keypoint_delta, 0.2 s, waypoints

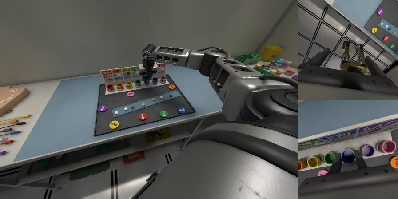R -16 389 581, -9 94 33, 97 0 26, 38. L -281 87 40, 0 100 0, 80 0 60, 110. Base. Head -37 46. Camera 460, 0 72 70, 100 0 0

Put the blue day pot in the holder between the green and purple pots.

R500502500504500501496500499 L500500500 B500500500 E500500
